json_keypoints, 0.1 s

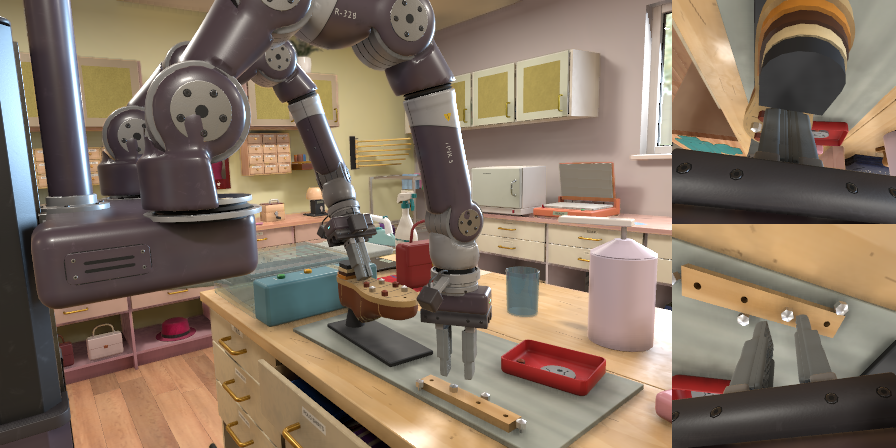R 403 -254 861, 2 0 -100, -51 86 -1, 24. L 443 33 945, -4 -50 -86, 100 -8 0, 2. Base. Camera -96 -712 1178, 53 83 -14, 84 -54 -5
{"right": {"points": [400.8, -253.5, 980.8, 414.1, -272.8, 861.1, 391.4, -234.9, 860.6]}, "left": {"points": [448.2, 93.0, 1048.7, 454.2, 32.0, 944.9, 431.9, 33.9, 945.0]}, "base": [0.0, 0.0, 0.000]}

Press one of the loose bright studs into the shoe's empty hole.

{"right": {"points": [395.9, -253.6, 979.3, 408.3, -272.2, 859.3, 385.2, -234.5, 859.2]}, "left": {"points": [448.2, 92.6, 1046.2, 456.0, 31.6, 942.3, 429.9, 33.8, 942.4]}}
